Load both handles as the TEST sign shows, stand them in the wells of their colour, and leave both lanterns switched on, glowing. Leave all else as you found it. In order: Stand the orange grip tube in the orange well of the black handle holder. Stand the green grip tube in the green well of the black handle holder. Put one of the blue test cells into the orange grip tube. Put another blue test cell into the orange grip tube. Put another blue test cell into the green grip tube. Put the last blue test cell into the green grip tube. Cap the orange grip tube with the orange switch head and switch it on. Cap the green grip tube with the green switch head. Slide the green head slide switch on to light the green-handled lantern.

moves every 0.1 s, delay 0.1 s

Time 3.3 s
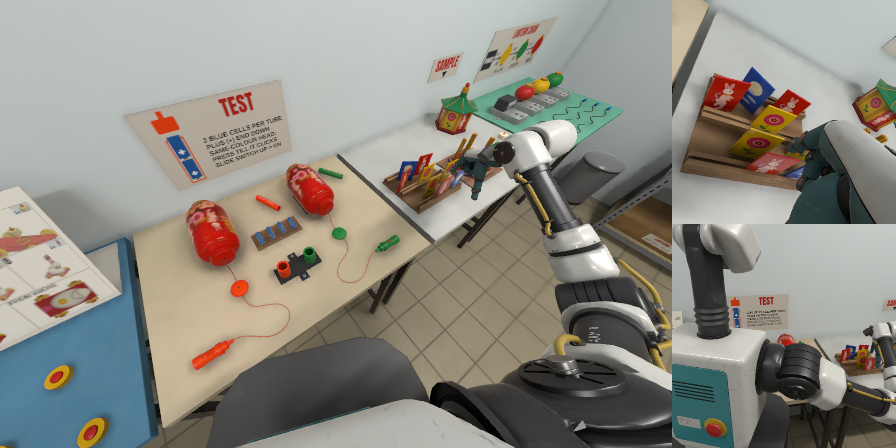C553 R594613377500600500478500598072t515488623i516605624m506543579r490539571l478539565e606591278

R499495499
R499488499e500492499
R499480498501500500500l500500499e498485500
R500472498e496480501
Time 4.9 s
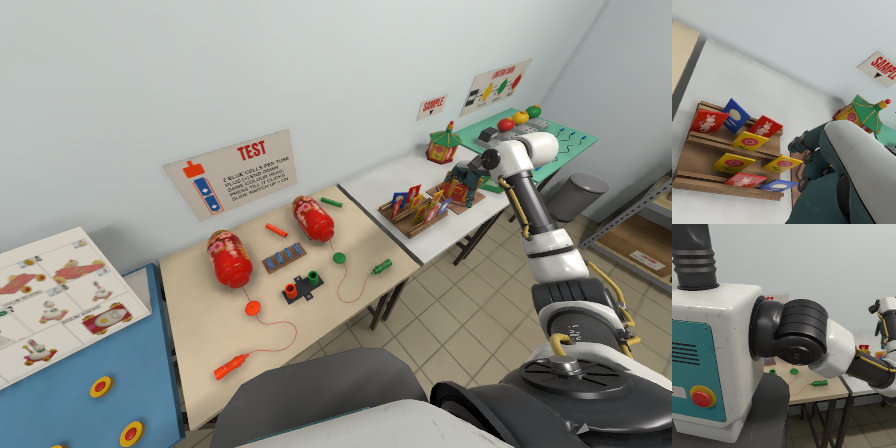C549 R593615385500600500478500598072t515488623i516605624m506543574r490540566l479539560e599596287

hold
R499497498500502500500t500502501i500498501
R500496497499505501500t500512501i500489501
R502495497497511503500
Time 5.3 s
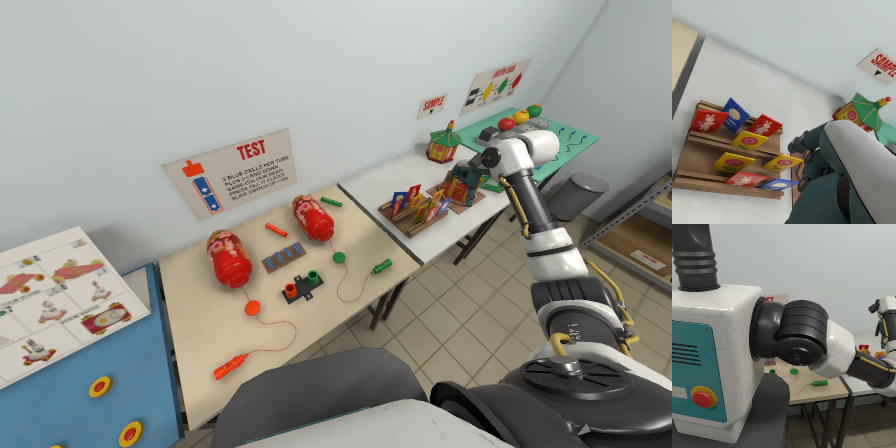C549 R593615384500600499480501598070t515489623i516604624m506543574r490540566l479539560e599596287

R504494497496516505500t500513501i499486501
R505494496495519506500i499487500
R505494495495519506500t500506498i500487500
R505494495496517505500t500509500i500489500
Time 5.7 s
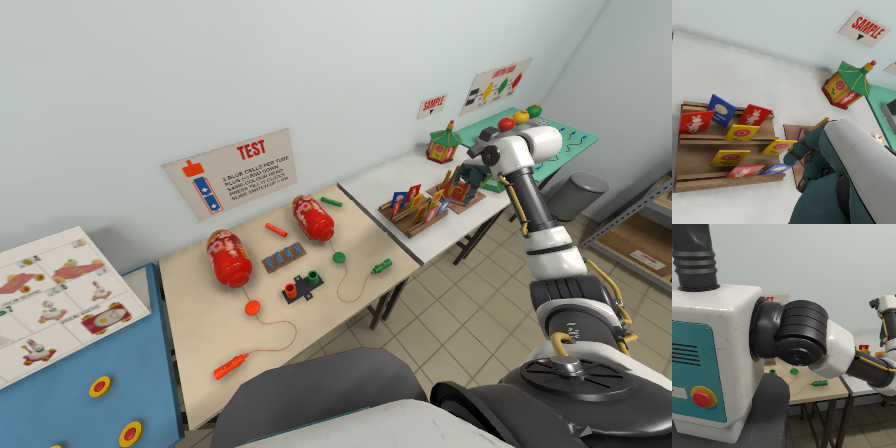C549 R594613383491599494503507600047t515503625i515586626m506543574r490540566l479539560e599596288

R504494496497514504500t500511500i500488500
R503494497498510503500t500512500i500490500
R502496497498506502500t500510500i500495500
R500497498499503501500t500509500i500497500
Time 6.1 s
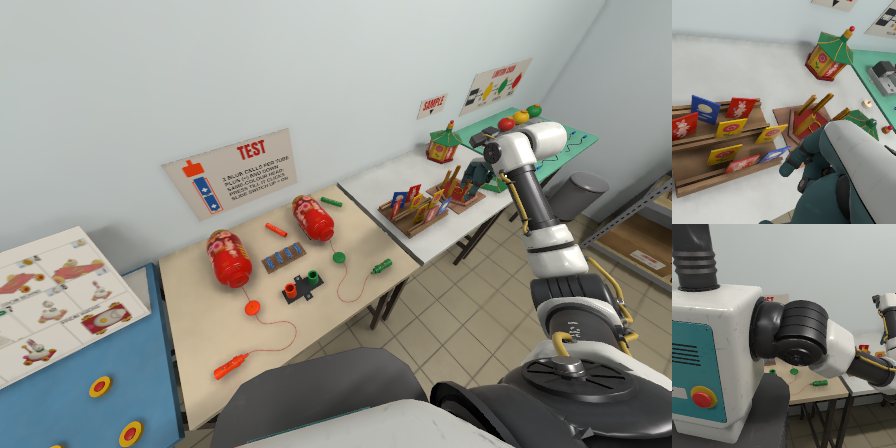C549 R596612382484598492521511597028t515516625i515573625m506543574r490540566l479539560e599595288

Rt500503500i501492499r500500499
Rt500502500i500498500r500501500
Rt500507499i500493499r500501499l500500499
Rt500502500i499503500r500501500l501500500
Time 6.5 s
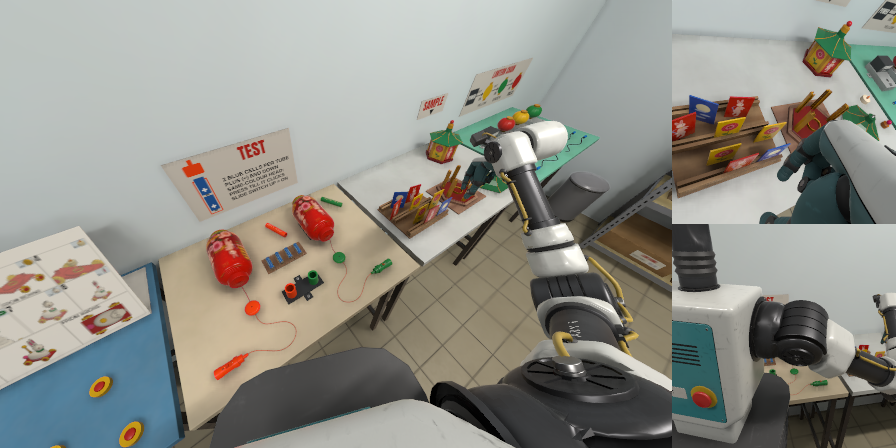C549 R596612382483598492523512597020t515521625i516568625m506543574r490540566l479539560e599595288

hold
R499497498r500500501
R498496498
hold
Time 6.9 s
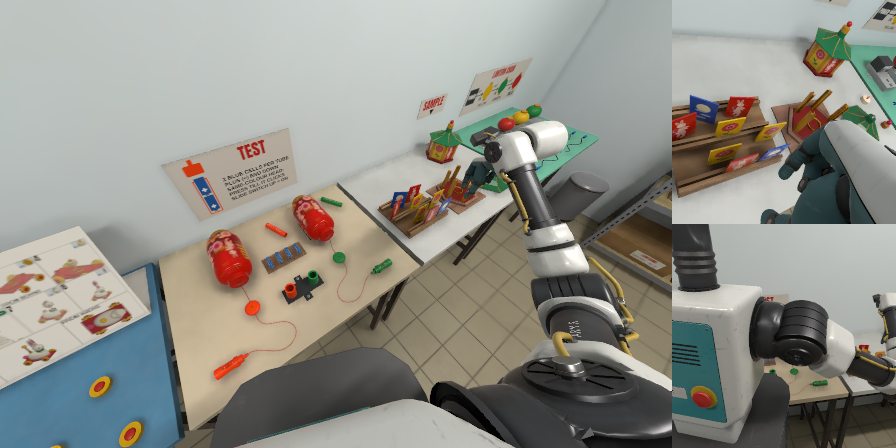C549 R596611381483598492523512597019t515523625i515571625m506543574r490541566l479539560e599595288

hold
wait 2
B499498504
B497496511
R500498498 B494494518
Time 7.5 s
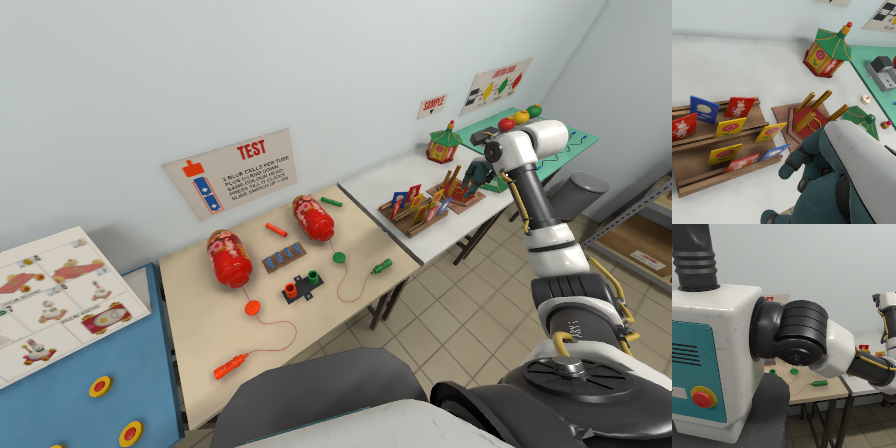C549 R596611381483598492523512597019t515523625i515571625m506543574r490541566l479539560e599595288

B492492524
B491489531
B489486538
B487484544
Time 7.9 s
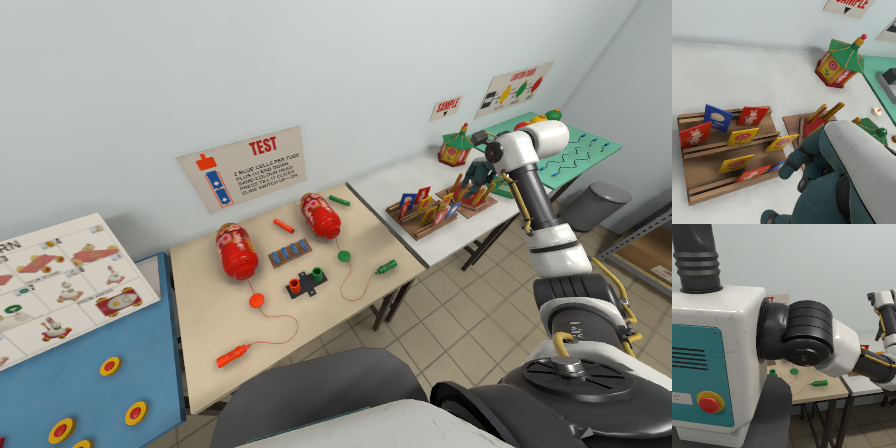C549 R596611381483598492523512597019t515523625i515571625m506543574r490541566l479539560e600595289

B485482549
B484481554
B483479560
B482477564
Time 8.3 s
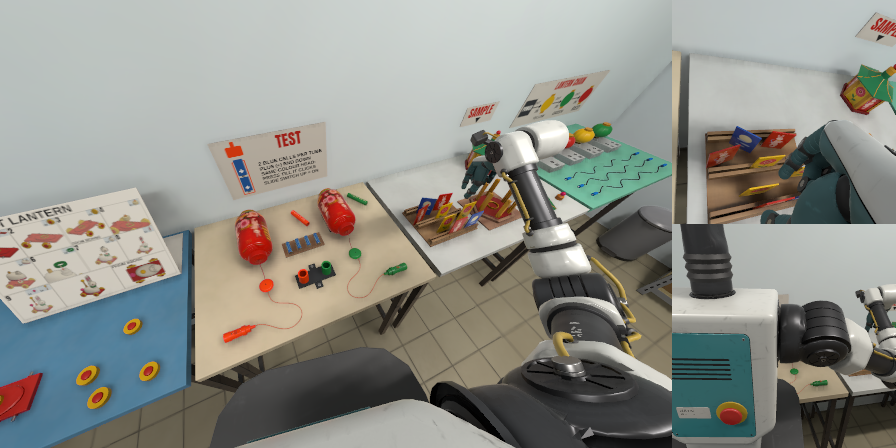C549 R596611381483598491522512597019t515523625i515571625m506543574r490541566l479539560e599595288

B480475569
B479473572
B478472576
B478471578
